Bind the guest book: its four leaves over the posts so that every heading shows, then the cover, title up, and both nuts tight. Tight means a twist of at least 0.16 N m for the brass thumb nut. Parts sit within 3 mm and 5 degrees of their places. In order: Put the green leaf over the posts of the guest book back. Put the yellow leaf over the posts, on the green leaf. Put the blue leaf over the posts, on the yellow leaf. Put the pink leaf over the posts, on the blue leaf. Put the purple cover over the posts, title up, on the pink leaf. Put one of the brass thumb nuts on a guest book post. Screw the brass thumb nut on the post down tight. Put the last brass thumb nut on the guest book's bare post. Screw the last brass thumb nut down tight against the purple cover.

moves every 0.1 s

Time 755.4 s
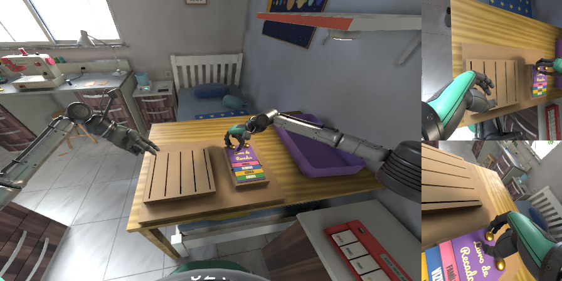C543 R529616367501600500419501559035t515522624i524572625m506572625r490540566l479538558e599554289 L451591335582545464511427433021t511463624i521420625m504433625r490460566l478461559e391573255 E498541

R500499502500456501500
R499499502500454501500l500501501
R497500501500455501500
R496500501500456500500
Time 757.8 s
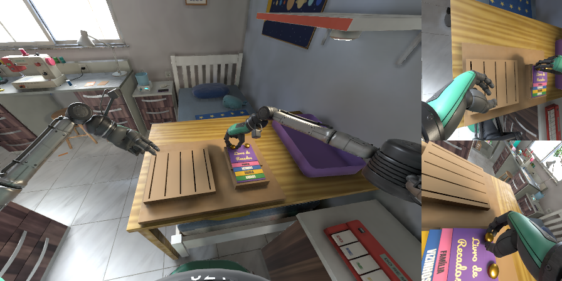C543 R528616367500600500411500545017t513531624i524563625m506562625r490540562l479540555e597555290 L451592335582545464511427433021t511463624i521420625m504433625r490460566l478461559e391573255 E498541

R499500500500533500500r500500497l500500498
R498499501500531501500l500500498
R498499501500520501500t504514496r500501497l500501498
Rt505516495i498492498m500493497l500501498
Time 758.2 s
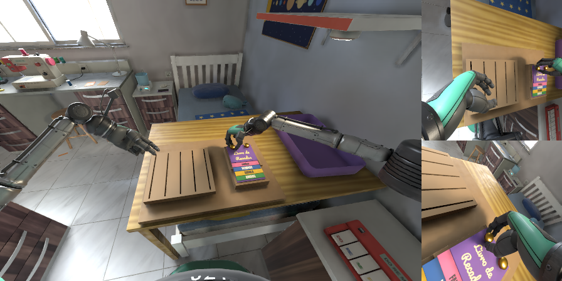C543 R528616367499600500436499577017t513530624i524563625m506562625r490540559l478540553e601553288 L451592335582545464511427433021t511463624i521420625m504433625r490460566l478461559e391573255 E498541

Rt505515495i499493498r500501498
Rt505517495i499492498r500501499l500501499
R500500501500501500500t506523492i498490496m500491496
R500500500500504500500t507531488i497486495m499487494r500502499
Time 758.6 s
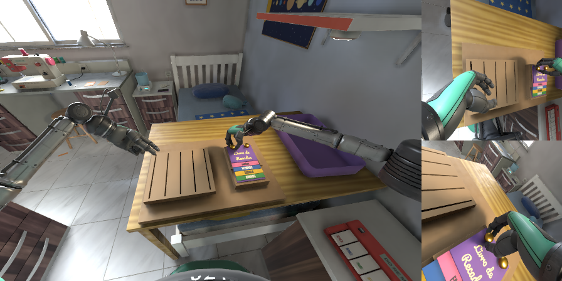C543 R528616368500600500437500577017t513530624i524562625m506561625r490542557l478542551e601553288 L451592335582545464511427433021t511463624i521420625m504433625r490460566l478461559e391573255 E498541

R500500499500508500500t507532487i497485495m499487494
R500500500499513499500m499486494e500497501
R500500500499516499500t507532486i498484494
R500500500500517500500
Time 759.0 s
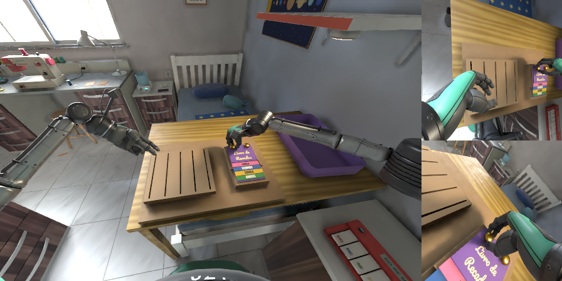C543 R528616367500600500451500587016t513531624i524562625m505561625r490543556l478542551e601552289 L451591335582545464511427433021t511463624i521420625m504433625r490460566l478461559e391573255 E498541

R500500499500518500500
R500500500500518500500
R500500500500518499500
R500500500500518499500
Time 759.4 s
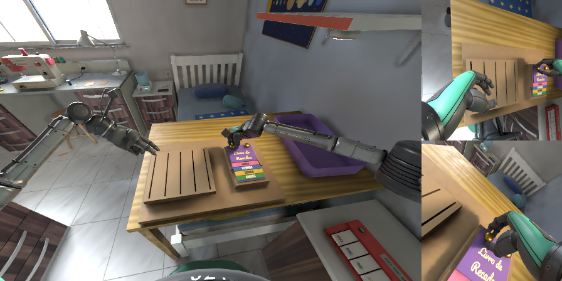C543 R528616367500600500475500597015t512532624i525562625m505561625r490543556l478542551e599554289 L451591335582545464511427433021t511463624i521420625m504433625r490460566l478461559e391573255 E498541

R499500501500517500500
R500499501500511500500t510531486i496484494
hold
hold
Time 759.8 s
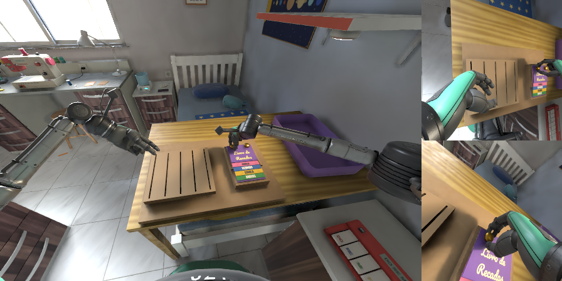C543 R528616367500600500491499600015t512532624i524562625m505561625r490543556l478542551e597555290 L451591335582545464511427433021t511463624i521420625m504433625r490460566l478461559e391573256 E498541

R500500500500504500500
R500500500500508500500t511532486e495498504
R500500500499512500500
R500500500499516500500
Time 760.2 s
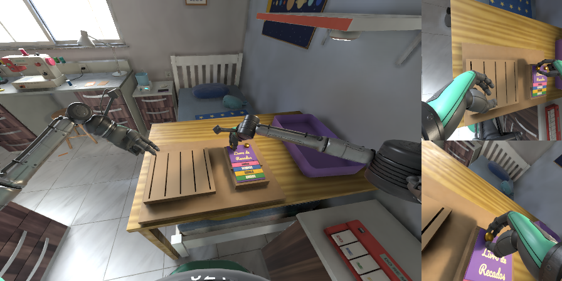C543 R528616367499600500501500600015t513532624i524562625m505561625r490543556l478542551e596555291 L451591335582545464511427433021t511463624i521420625m504433625r490460566l478461559e391573256 E498541

R499500500500518499500
R500500500500518499500
R500500500500518500500
R500500501499518500500
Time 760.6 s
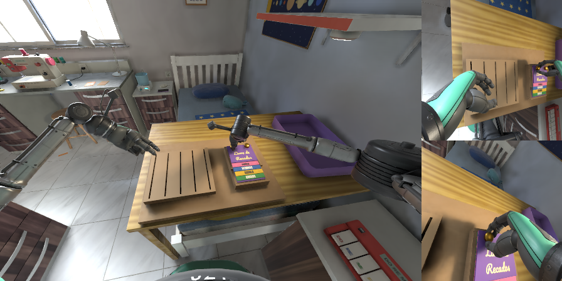C543 R528616367500600501527500596015t513531624i524562625m505560625r490543556l478542551e591557293 L451592335582545464511427433021t511463624i521420625m504433625r490460566l478461559e391573255 E498541

R500500501499518500500
R500500501500516499500
R500500501500510499500
hold
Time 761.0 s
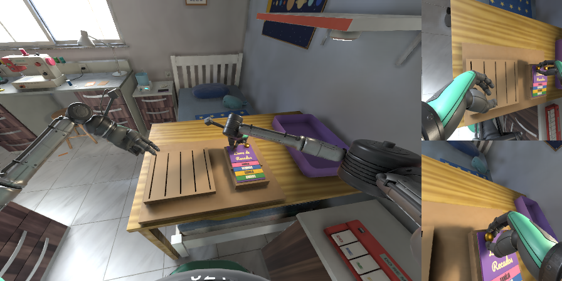C543 R528616367500600500547500588015t512531624i524562625m505560625r490543556l478542551e586559295 L451592335582545464511427433021t511463624i521420625m504433625r490460566l478461559e391573256 E498541

hold
R500500501500505500500t512532486i497483493
R500500500500509500500e493498504
R500500500499513500500
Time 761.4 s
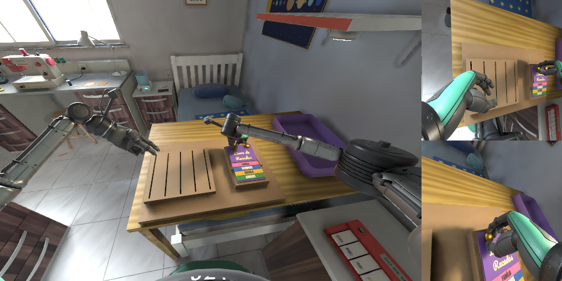C543 R528616367500600501553499585015t513532624i524562625m505560625r490543556l478542551e585559296 L451592335582545464511427433021t511463624i521420625m504433625r490460566l478461559e391573256 E498541

R500500500499516500500
R500500500500517500500
R500500499500517500500
R500500499500518500500
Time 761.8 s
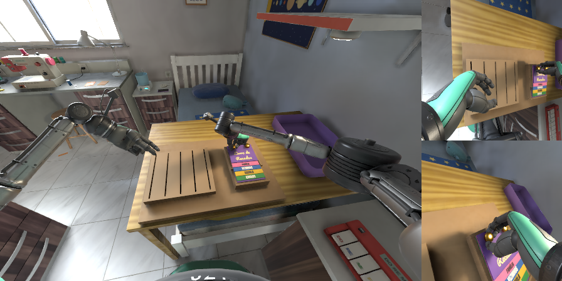C543 R528616367500600501571500570015t512532624i525562625m505560625r490543556l478542551e579560298 L451592335582545464511427433021t511463624i521420625m504433625r490460566l478461559e391573255 E498541

R500500499499517500500
R499500500499511500500t513532486i496482493
hold
R499500499
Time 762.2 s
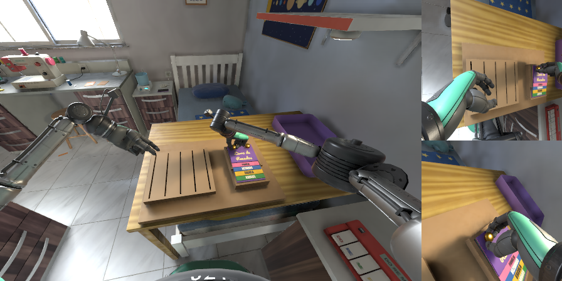C543 R528616367500600500582500558015t512532624i524562625m505560625r490543556l478542551e574561299 L451592335582545464511427433021t511463624i521420625m504433625r490460566l478461559e391573255 E498541

hold
Rt511524491i497486495m500490496
R499500500500499500500t504508498i499495499m500497499
R499499500500498500500t500499500i500501500m500501500
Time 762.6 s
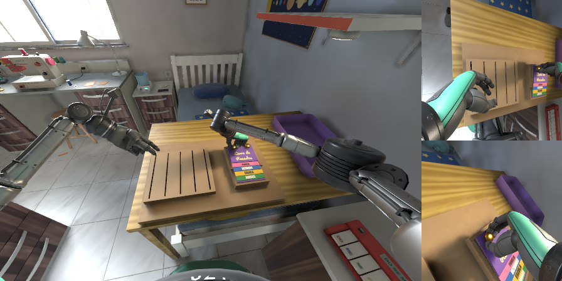C543 R528616367500600500581500559016t512531624i524563625m505561625r490543556l478542551e575561298 L451592335582545464511427433021t511463624i521420625m504433625r490460566l478461559e391573255 E498541

R499499500500496500500t500499500i500501500
R500500500500493500500t500498500i500502500m500501500
R500499500500487500500t501498500i500502500m500501500
R499499499500479500500t501494500i500506500m500505500r500499501l500499501e519494496
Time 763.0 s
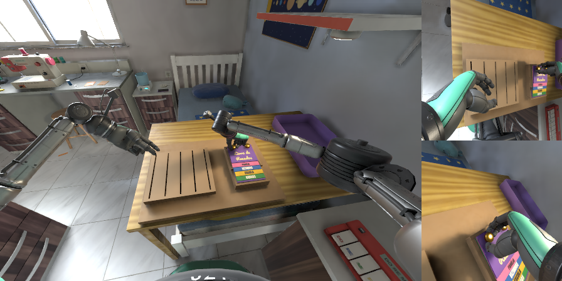C543 R528616367500600500574500568021t512529624i525565625m505563625r490543556l478542551e578560298 L451592335582545464511427433021t511463624i521420625m504433625r490460566l478461559e391573255 E498541

R499499499500468501500t502493500i499507500m501509500r500500503l500500503
R500499499500460501500i499505500r500499504l501498505
R502500499500456500500t502498500m501504500r500497504l500499503
R502500500500455500500r500497504l501498504e533489485
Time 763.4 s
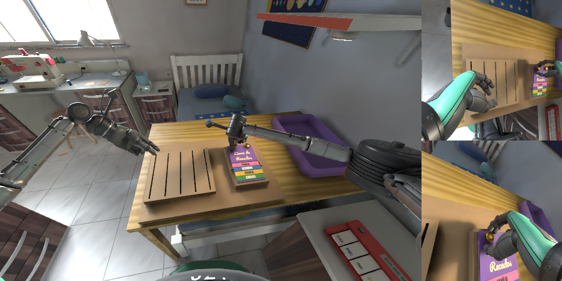C543 R528616366500600500528500596035t514522624i524572625m506572625r490541560l478540555e591557293 L451592335582545464511427433021t511463624i521420625m504433625r490460566l478461559e391573255 E498541

R502499500500454501500r500498504
R501498500500454501500r500500502l501499503
R502499500500455501500r500500502
R502499501500456501500r500500502e509487498
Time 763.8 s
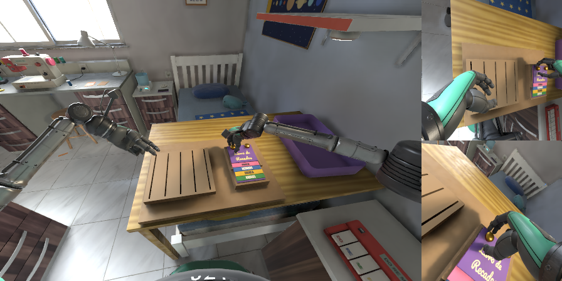C543 R528616366501600500462501592035t515522624i524572625m506572625r490540564l479539559e601553288 L451592335582545464511427433021t511463624i521420625m504433625r490460566l478461559e391573255 E498541

R501499503500458501500l500500501
R500498504500461501500r500501501
R499499503500472502500
R499499501500487501500
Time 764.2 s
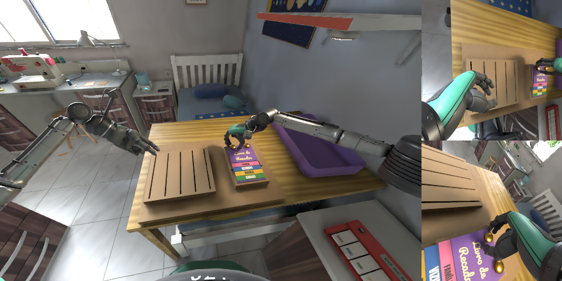C543 R528616367500600500420500559035t515522624i524572625m506572625r490540566l479539560e600552290 L451592335582545464511427433021t511463624i521420625m504433625r490460566l478461559e391573255 E498541

hold
R500499500
Ri500499500m500499500
Rt500504500i500495500m500495500
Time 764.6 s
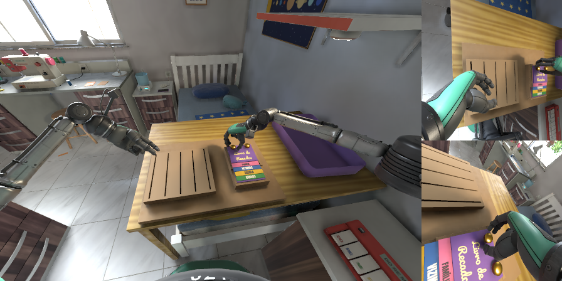C543 R528615367500600500418500557034t515522624i524571625m506571625r490540566l479539560e599552290 L451592335582545464511427433021t511463624i521420625m504433625r490460566l478461559e391573255 E498541

R499501501
R499501501500501500500t500504500i500495500m500495500
R499500501500502500500t500504500i500495500m500495500
R500500501500504500500t500499500i500495500m500495500
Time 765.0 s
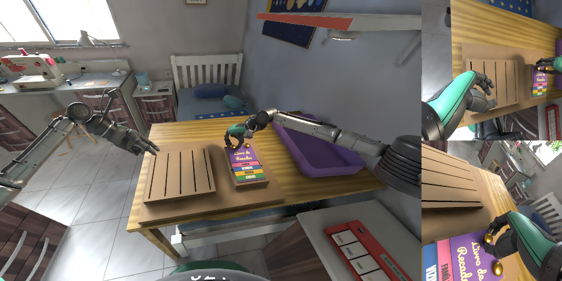C543 R528616368500600500419500559023t515526624i524564626m506565626r490540566l479539560e599552290 L451592335582545464511427433021t511463624i521420625m504433625r490460566l478461559e391573255 E498541

R500500500501507500500i500494500m500495500
R500500500500511500500i500494500m500495500
R500500500500515500500i500500499m500495500e504493499
R500500499500517500500i500501499m500494499
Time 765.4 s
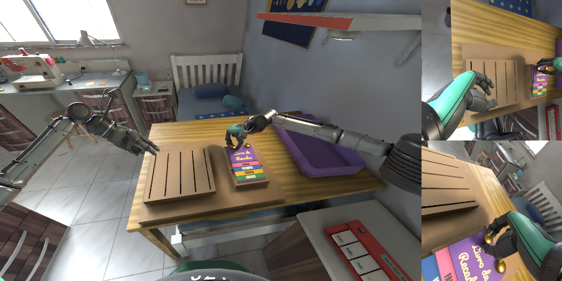C543 R528616368500600500431500572021t514524624i524561625m506559626r490540566l479539560e600550290 L451592335582545464511427433021t511463624i521420625m504433625r490460566l478461559e391573255 E498541

R501500499500518500500t501502500i500498499m500499499
R501500499500518500500t502514497i499491498m500495497r500500499l500500499
R500500500500518500500t503525493i498487496m500491495r500500497l501500497
R499500500500518500500t504525492i498488496m499489495
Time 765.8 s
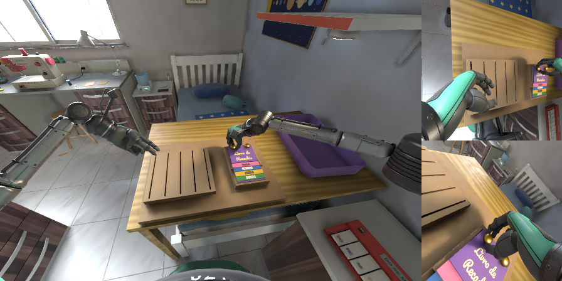C543 R528616368500600500453500588017t512527624i524559625m507558625r491540564l479539558e600550289 L451591335582545464511427433021t511463624i521420625m504433625r490460566l478461559e391573255 E498541

R499500500500518500500t505523493r500500497l501501497
R499499500500514500500t507524493i497487496m499489495r500500497l501500497
Rt508526491i497486495m500487494l500500498
Rt509530489i496485494m500485493r499500497l500500498
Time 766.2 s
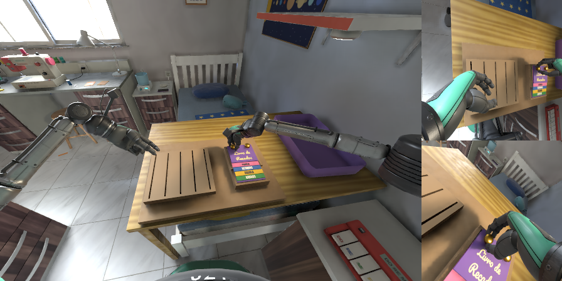C543 R528616368499600500467500594016t511527624i525558625m506558625r491540560l479539555e600551290 L451591335582545464511427433021t511463624i521420625m504433625r490460566l478461559e391573255 E498541

Rt510531488i496484493m499485492r499500497l500500498
Rl500501498
Rt511531488r500501498l500501498
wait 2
R500498499t512531488m501486493r500501499l500501499
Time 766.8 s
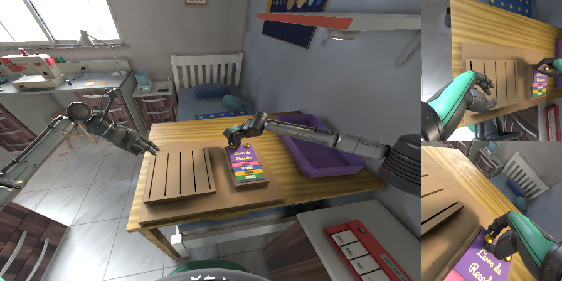C543 R528616368499600500466500594015t510528624i524558625m504557625r490541557l479540552e600551290 L451591335582545464511427433021t511463624i521420625m504433625r490460566l478461559e391573255 E498541

hold
hold
R499499500500501499500i497483493r500502499
R499499500500504499500
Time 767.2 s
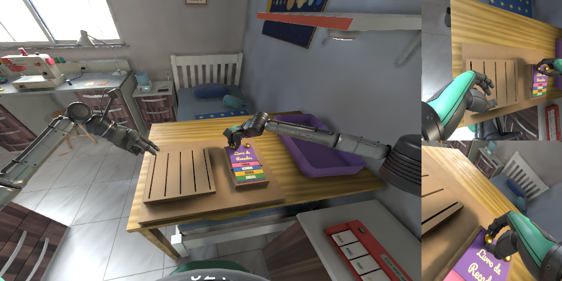C543 R528616368500600500467500594016t511527624i524558625m507558625r490542556l478541551e600551290 L451591335582545464511427433021t511463624i521420625m504433625r490460566l478461559e391573255 E498541

R500499499500509500500
R500499499500513500500t512532488l500501500e496499503
R501499500500516500500
R501498500500518500500t515532487m498485492
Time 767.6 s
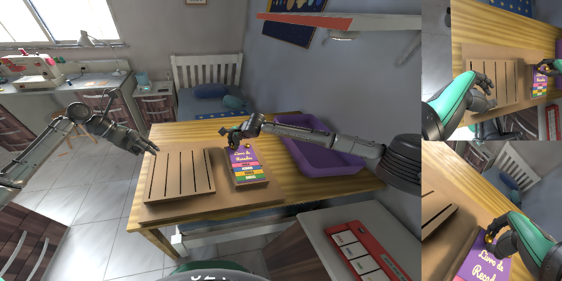C543 R528616368499600500483500599015t509528624i526557625m507558625r490543556l478542551e598551291 L451592335582545464511427433021t511463624i521420625m504433625r490460566l478461559e391573255 E498541

R500499499500519499500
R500499499500518499500
R500499499499518500500t517531487
R500499499499519500500i495483492
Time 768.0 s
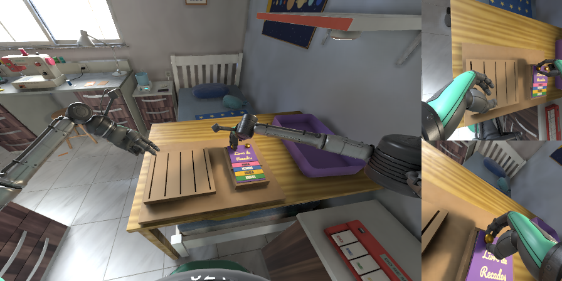C543 R528616368499600500509500600014t510528623i526557625m506558625r490543556l478542551e595553292 L451592335582545464511427433021t511463624i521420625m504433625r490460566l478461559e391573255 E498541

R501499499500518499500
R500499500500511499500t518531487
hold
Rt519532487i493483492
